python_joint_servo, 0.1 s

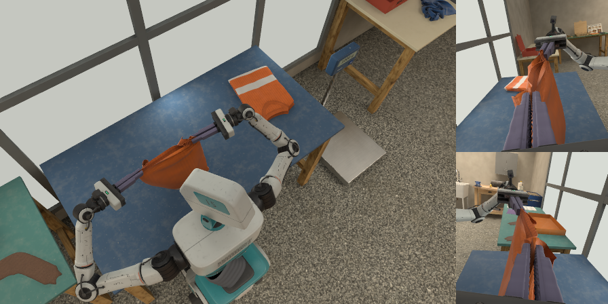R joints 55 63 -19 113 -44 63 -33, 408 -134 389, 16 97 -16, 99 -16 0, 7. L joints 52 65 -17 115 -44 61 -33, 405 136 384, 18 -97 -16, -98 -18 0, 3. Torso joints 277. Base. Camera -295 249 1684, 38 -31 -87, -60 -80 3
right.servo_j([0.966, 1.098, -0.335, 1.967, -0.772, 1.101, -0.578])
right.gripper.move(0.007)
left.servo_j([0.909, 1.126, -0.297, 2.003, -0.770, 1.071, -0.577])
left.gripper.move(0.003)
torso.move(0.277)
base.move(0.000, 0.000, 0.000)

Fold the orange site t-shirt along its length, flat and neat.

right.servo_j([0.963, 1.076, -0.349, 1.945, -0.794, 1.091, -0.594])
left.servo_j([0.897, 1.114, -0.305, 1.988, -0.789, 1.056, -0.594])
left.gripper.move(0.001)
